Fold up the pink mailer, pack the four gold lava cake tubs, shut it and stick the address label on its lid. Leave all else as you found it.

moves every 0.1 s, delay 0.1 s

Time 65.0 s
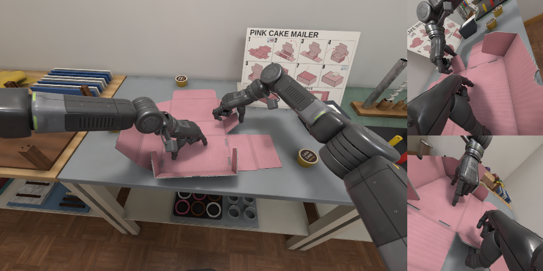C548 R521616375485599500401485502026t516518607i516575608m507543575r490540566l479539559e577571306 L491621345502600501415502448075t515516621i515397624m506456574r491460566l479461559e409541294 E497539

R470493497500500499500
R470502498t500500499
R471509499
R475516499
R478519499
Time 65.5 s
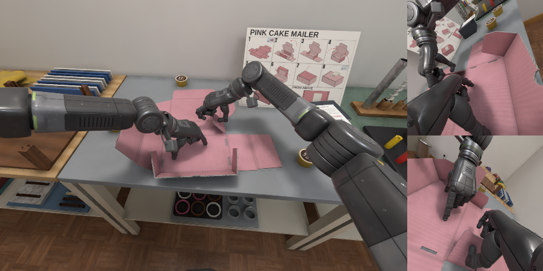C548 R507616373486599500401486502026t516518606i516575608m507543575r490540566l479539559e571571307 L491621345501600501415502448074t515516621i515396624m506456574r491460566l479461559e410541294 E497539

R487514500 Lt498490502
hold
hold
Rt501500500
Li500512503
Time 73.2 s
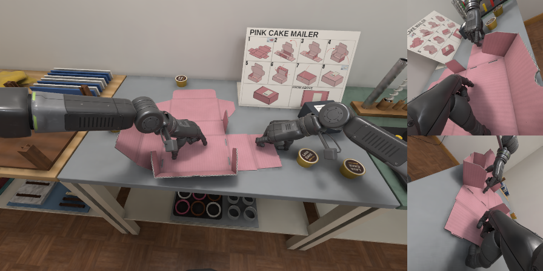C548 R559624350494598521401491511026t516519607i516575608m507543575r490540566l479539559e622575273 L491621345501600501415502448073t514515621i515397624m506456574r491460566l479461559e409541295 E497539

R490500501 Lt498492501
R490501501
R492500501
R493499501500500500500 Lt499492502
Lt499491502
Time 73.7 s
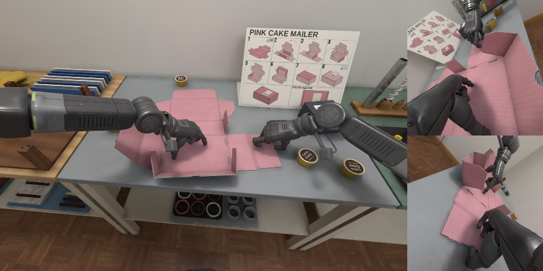C548 R557624350494598521401492511028t516516608i516575608m507543575r490540566l479539559e621575274 L490621345501600501415502448074t514515621i515397624m506456574r491460566l479461559e409541295 E497539

R495498501t500503498
R495495500t500504498
R494491500t500504497
R493487501500500501500t501505497
R492483501500500502500
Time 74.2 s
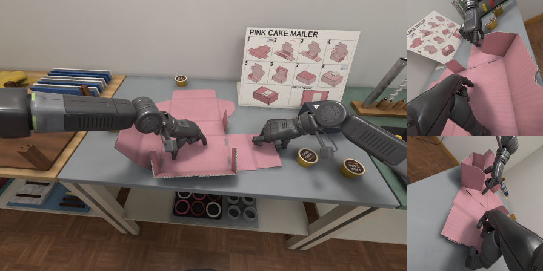C548 R556623350494598521401492511028t516516607i516575608m507543575r490540566l479539559e621575274 L490621345501600501415502448074t514516621i515397624m506456574r491460566l479461559e409541294 E497539

R490478500500500504500
R488474500500499506500t502504498e502492501 Lt499490503
R487472500501499508500
R486470500501500510500
R484469500501500512500 Lt499490502
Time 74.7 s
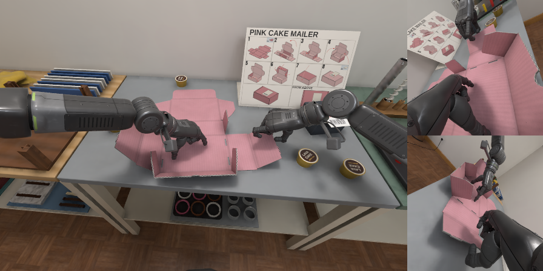C548 R553611350487597522402484511024t517520605i516575608m507543575r490540566l479539559e622572274 L491621345502600501415502448074t514516621i515398624m506456574r491460566l479461559e409541294 E497539

R483470500501500514500t501500500
R486478500501500511500 Lt499491502
Lt499492501
Rt501499501
Rt500499501
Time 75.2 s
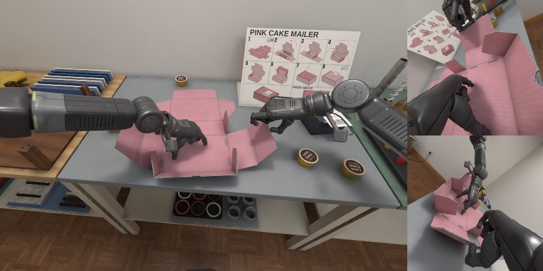C548 R547599350471593524406468510024t517520605i516575608m507543575r490540566l479539559e623572274 L491621345501600501415502448073t515515621i515397624m506456574r491460566l479461559e409541295 E497539

Rt500499501 Lt499493501
Rt499499500
R497500501498499501500t499499500
R493500500494494505500 Lt499492502
R488499498491489508500
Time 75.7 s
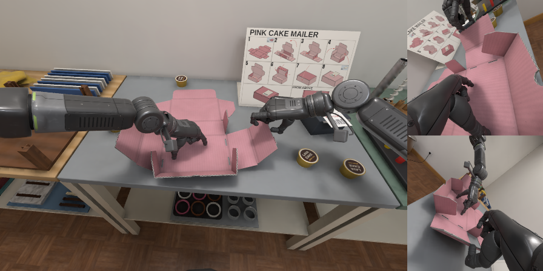C548 R547599349470593523406467510026t516519606i516575608m507543575r490540566l479539559e622572274 L490621345501600501415502448074t514515621i515397624m506456574r491460566l479461559e409541295 E497539

R485499498490487509500t501500500
R481497498491489506500 L496520497t499491502
R475493498492492502500
R468488498494494498500e483494521
R461485499497497493500t502501500e483488523
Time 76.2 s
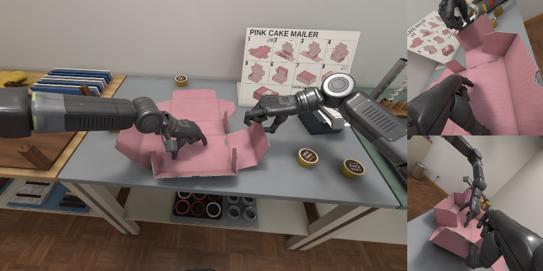C548 R539597347458591503409458500026t517518606i516575608m507543575r490540566l479539559e615575282 L491621345501600501415502448074t514515621i515397624m506456574r491460566l479461559e409541295 E497539

R455485499499499490500e481485524
R452490499500500489500e477486524 Lt499490502
R451494499500500491500
R452499499500500493500t500500501
R459502499500500496500
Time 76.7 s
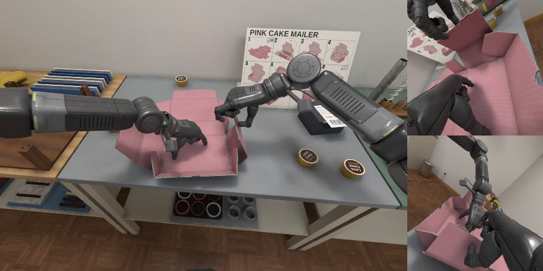C548 R518592346472596499404472498025t518519606i516575608m507543575r490540566l479539559e604569294 L491622345501600501415502448073t515515621i515397624m506456574r491460566l479461559e410541295 E497539

R476502500t499500500
R492501501t499500500 Lt499490502
hold
Rt499500500
Rt499500500
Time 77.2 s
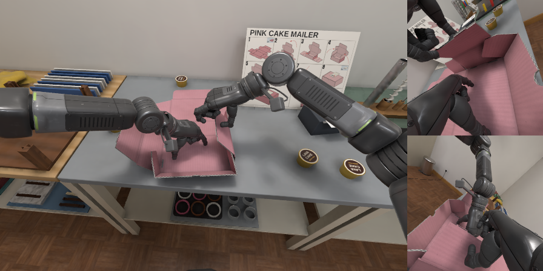C548 R507592345476597500403476498026t517518607i516575608m507543575r490540566l479539559e597569298 L491621345501600501415502448073t515515621i515397624m506456574r491460566l479461559e410541295 E497539

Lt500490502
Rt499500500
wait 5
R510492502500500498500i500496500 Lt500490503
R520483502500500496500i501495500
R523473502500500496500
R519470501500500497500t500503499i500499499e508479499
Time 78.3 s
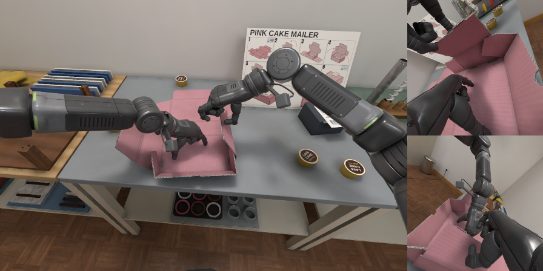C548 R511589345478597500403478498024t516518607i517572608m507543575r490540566l479539559e599566298 L491621345502600501415502448074t515516621i516397624m506456574r491460566l479461559e410541295 E497539

R515465501500500497500t500505499i500498499m500500498r500501499l500500499
R511466504500500496500t500506499i500497499m500500497r500501498l500500498 Li500511503
R508483520504500495500t501505499i501496499r500500497l500500498 Lt499490502
R505506538509501493500t501502501i500500501m500500501r500500501l500500501
R503521548511501492500t501505499i501494499m500500501r500500501l500500501
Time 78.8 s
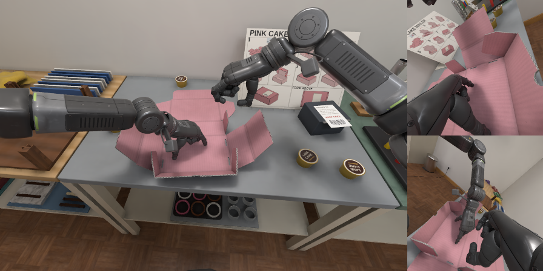C548 R519574348484599502401484497017t516524605i517568606m507543572r490540564l479539558e600557299 L491622345501600501414502448073t514515622i515397625m506456574r491460566l479461559e410541295 E497539

R503523550512501492500t500499501i499501501m500500502r500500502l500500502 Lt500492501
R503525546511501493500t500499501e480499511 Lt499493501
R503528540510501494500t500498501i499504501
R502533532507501495500 Lt499493501
R500538524505501497500
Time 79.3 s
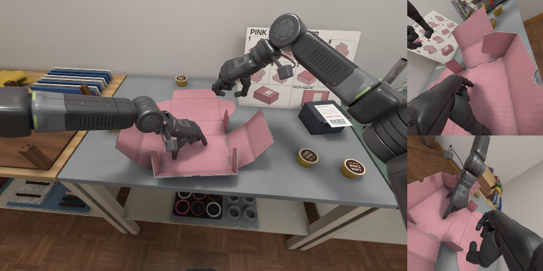C548 R521585370496598520400496497016t517525607i517568607m507543574r490540566l478539560e589556304 L491621345501600501414501448073t515515621i515397625m506456574r491460566l479461559e410541295 E497539

R500542518
R501542514
R500527508
R500511503 Li501512502
hold
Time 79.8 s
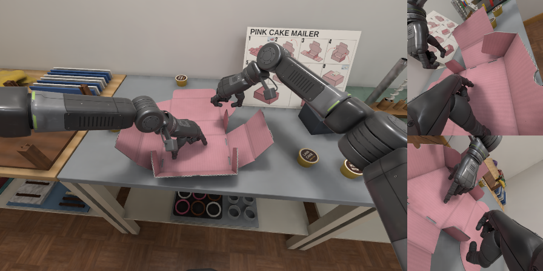C548 R521604379499597524400499498016t517525606i517569607m507543574r490540566l478539560e583564305 L491621345501600501414502448073t515515621i515397625m506456574r491460566l479461559e410541294 E497539

hold
Li501512503
hold
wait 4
R499509501t500505500i500495500
R499517502
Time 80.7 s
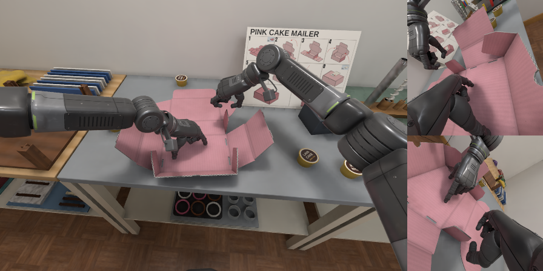C548 R521604379499597525400499498016t517525606i517569607m507543574r490540566l478539560e584564305 L491621345501600501414502448073t515515621i515397624m506456574r491460566l479461559e410541294 E497539

R499523502
R498521502i500495500e497506499
R497514501
R496506500t500501500i500495500
Rt501503500i501495500
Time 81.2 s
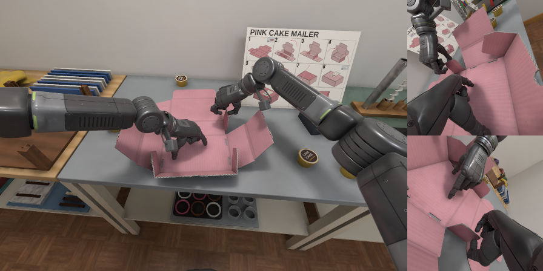C548 R520612380499597524400499498007t517530606i518562608m507543574r490540566l478539560e582568305 L491621345501600501415502448073t515515621i515397624m506456574r491460566l479461559e410541294 E497539

Ri501495500
Rt500504500i500495500
Rt500504500i500495500
Ri501495500
Rt500500499i500498499
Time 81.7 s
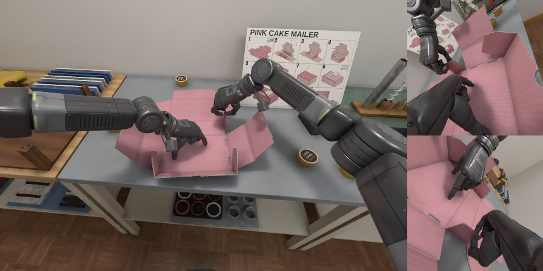C548 R520613380499597525400499498000t518534607i519555608m507543574r490540566l478539560e582568305 L491621345501600501415502448073t515515621i515397624m506456574r491460566l479461559e410541295 E497539

Rt501507495i502494495m500500498r500500498l501500498
Rt502515490i503488490m500500497r500500497l501500497
Rt503520487i504484487m500500497
Rt502517490i502487491m500500497r500500497l501500497
Rt502518490i503486491m500500497r500500497
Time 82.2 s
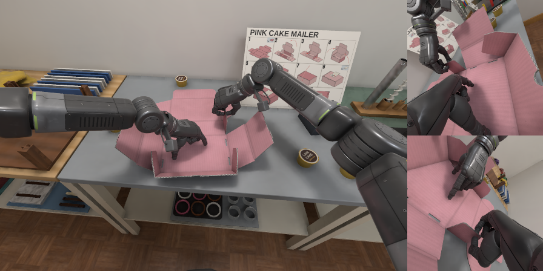C548 R520613379499597525400499498000t518536605i520551605m507544572r490540563l479539557e582568305 L491621345501600501415502448073t515515621i515397624m506456574r491460566l479461559e410541295 E497539

Rt502519489i503485490m500500497l501500498
Rt503520488i504484489m500500497r500500497l500500498
Rt502518488i503484489m500500497l500500498
Rt502514492i503488492m500500497r500501497l500500498
Rt502510494i502491495m500500497r500501497l500501498
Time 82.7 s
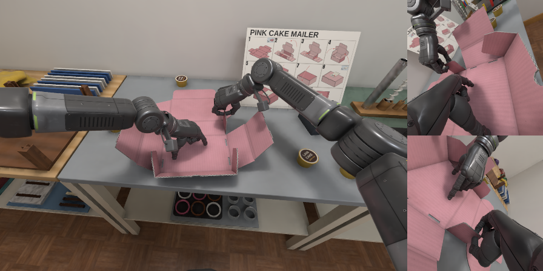C548 R519612379499597525400499498000t517537606i519551607m507544568r491540559l479539554e582568305 L491621345501600501415502448073t515515621i515397624m506456574r491460566l479461559e410541295 E497539

R501499498m500500497
R501494490503500500500m500500497r499501499
R501490482504500500500t501512494i502490494l500501499
R501490477505499500500t502514492i503488492m500501498r499502499 Li500512503
R501492475505499500500t503516490i503486489l500501499 Lt499492502
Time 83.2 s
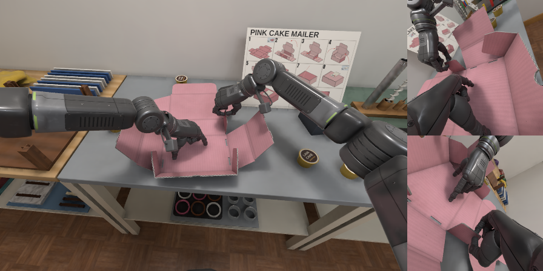C548 R520610376499596528400499498000t517537606i519551607m507544563r490541557l479540552e587568303 L491621345501600501414502448073t515515621i516397624m506456574r491460566l479461559e410541294 E497539

R501495474505500500500t504518488i504484487
R501498473505500500500t505520487i505482485
R501502473505500500500t505521485i505480483r500501500
R500506474504500500500 Li500511502
R500510474504500500500t505522485e520503486
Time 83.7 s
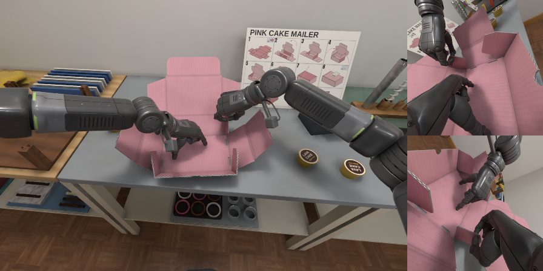C548 R521607365498593538400499498000t516537606i519551608m507545562r490543556l478541551e600569297 L491621345501600501414502448073t515515621i515398625m506456574r491460566l479461559e410541294 E497539

R501514474504499500500e519504485 Lt499491502
R501518476504499500500e517506485
R501517482503500500500
R500512490 Lt500492502
hold
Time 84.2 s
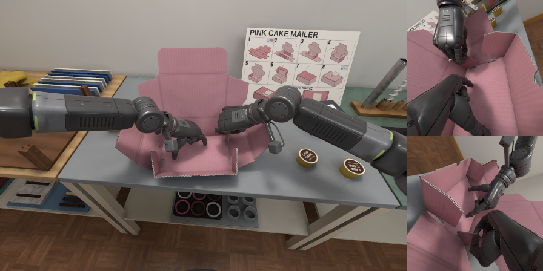C548 R521611354497589545400498498000t517537606i519551608m507545562r490543556l478541551e608571290 L491621345501600501414502448073t514515621i514397624m506456574r491460566l479461559e410541295 E497539

Li502512503
Lt501493501
hold
hold
hold
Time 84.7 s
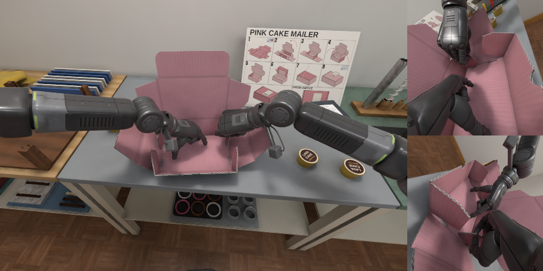C548 R521612353497589545400498498000t517537606i519551608m507545562r490543556l478541551e609571290 L491621345501600501415501448073t514515621i515397624m506456574r491460566l479461559e410541295 E497539

hold
hold
Rt504522486i505479482 L496516496
L496512496
L496507496i502512503
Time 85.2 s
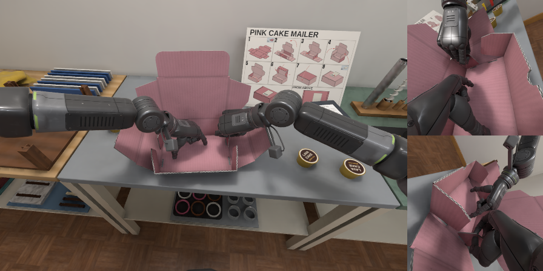C548 R521612353497589545400498498000t517537606i519551608m507545562r490543556l478541551e609571289 L491621345501600501414501448072t514513621i515396624m506456574r491460566l479461559e410541295 E497539

L497500496t501495501
L498481497
L499460498t501500501e496478494
L499446499500499500500t501503501i500497500e494471491
R500503499 L497447497500497499500t500504501i499489498e494472490
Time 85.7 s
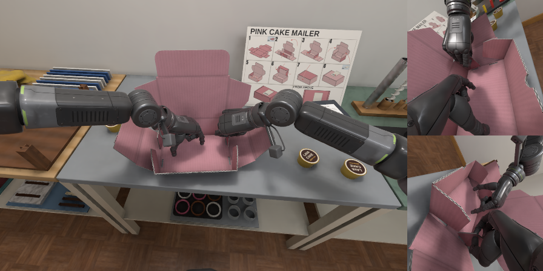C548 R521611352497589545400498498000t517537606i519551608m507545562r490543556l478541551e609571288 L490614343500600500415500448061t515509622i517408627m506456574r491460566l479461559e408537292 E497539

L492458496500493498500i499488497
L488465495500489497500
L482475493500485496500
L479479492500482495500i499498499
L478482491499481495500
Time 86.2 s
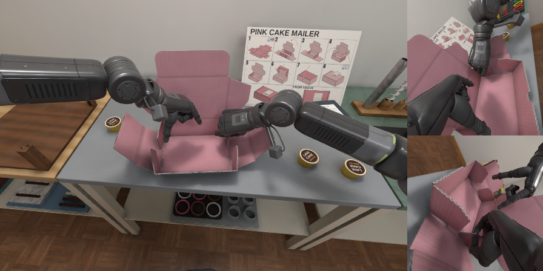C548 R521612352497589545400498498000t517537606i519551608m507545562r490543556l478541551e609571288 L486593342504600501423503436071t515512623i516395624m506456574r491460566l479461559e402524285 E497539

L478483490499481494500e485481478
L478484490500482494500e484484477
L477484490500481494500e481492477
L474488489498481495500e474507478
L469493489497481494500e471515477
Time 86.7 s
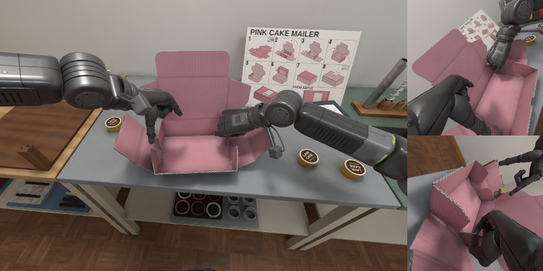C548 R521612352497589545400498498000t517537606i519551608m507545562r490543556l478541551e609571289 L475585337513599503448510415071t515512623i515397625m506456574r491460566l479461559e393516273 E497539

L465499488497482493500e471516474
L461503487497482492500e471516469
Ri505479481 L460504486496483493500
L460505486496483493500
L461505486496483492500e474530465
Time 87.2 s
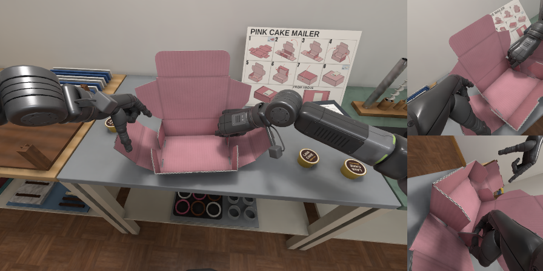C548 R521612352497589545400498498000t517537606i519551608m507545562r490543556l478541551e609571289 L458584331524597504479510403071t515512623i515397625m506456574r491460566l479461559e378524258 E497539

L460506486496483492500e476531463
L459505486496483492500e480528461
L462504486496484493500e485521462
L476503490497489496500e492514477
Rt504522487 L492501496
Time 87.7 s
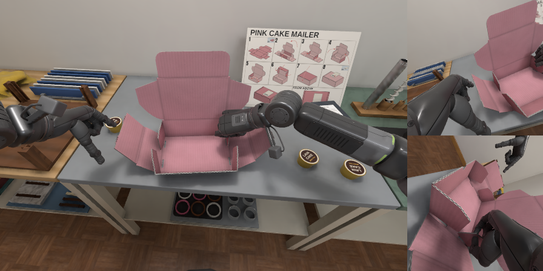C548 R521612353497589545400498498000t517537606i519551608m507545562r490543556l478541551e609571289 L438587324536593507509504401071t515512623i515397625m506456574r491460566l479461559e368538239 E497539

hold
L501499500500500500500
L501499500
hold
Lt500501500i500495498m500500501
Lt500507497i502488495m499497510r499500503l500500502
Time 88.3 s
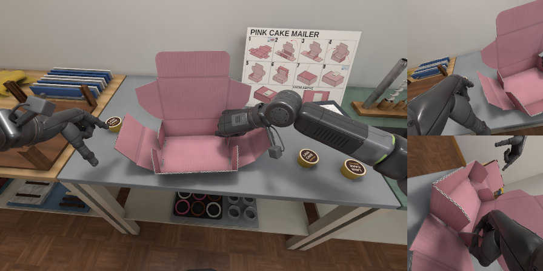C548 R521612353497589545400498498000t517537606i519551608m507545562r490543556l478541551e609571289 L436587323537592508513503401071t515512623i515397625m506456574r491460566l479461559e367539237 E497539

Lt498515492i504482491m498472535r498490530l500499518
Lt500520487i505478486m498440539r494453549l496477542
Lt502517486i504480485m499425524r497422539l492435537
Lt501511490m500436500r499420511l490416507
Lt501505495r502455494l494435484
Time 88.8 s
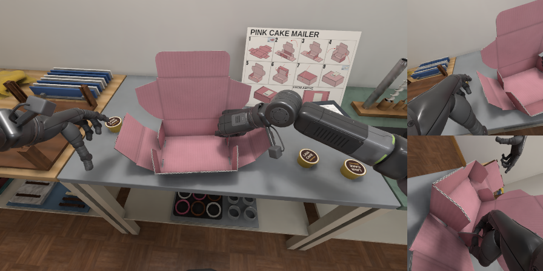C548 R521612353497589545400498498000t517537606i519551608m507545562r490543556l478541551e609571289 L436587323537592508513503401096t515532611i520376613m504405617r486421615l475441601e367539237 E497539

Rt505521487i506479480 Lt499502498i501498498m500486494r502483493l498470480
Lt499500500i501501501m500498500r500494497l501495495
L502508498500499499500t499495504i500505504m500504504r500499501l501502502
L505521497500498497500l501503503
L508532496500498495500t500496504i500504503m500504503r500502502
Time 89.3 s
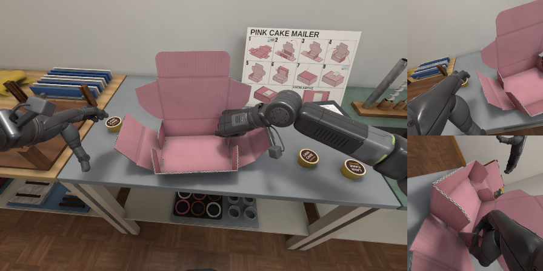C548 R521612353497589545400498498000t517537606i519551608m507545562r490543556l478541551e609571289 L436588323537592508514503401096t515536607i521372609m504371610r488373607l470377587e367540237 E497539

L508535496501498494500t500498501m500501500
L514526497500495497500t500492505i500505503m500502501
L522512499500492503500t500499500i500500501m499500500
L530501501501490509500t500495503i500503501m500502501
L531499501503490511500t500503499i500498499m500500501l500499500
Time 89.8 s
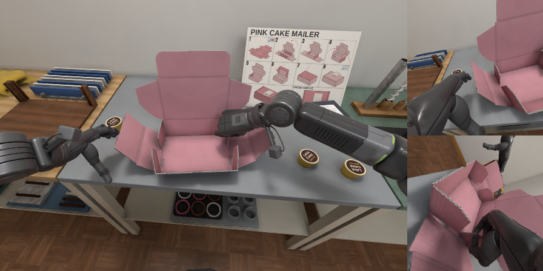C548 R521612353498589545400498498000t517537606i519551608m507545562r490543556l478541551e610571289 L442601322541591511521502402096t515528613i521378613m504376613r488375609l471380588e368542243 E497539

L530500500504490512500l500500501
L529502500505491513500m500499500
L529503500506493514500
L529505500507494515500
L528506500507495514500l500499499
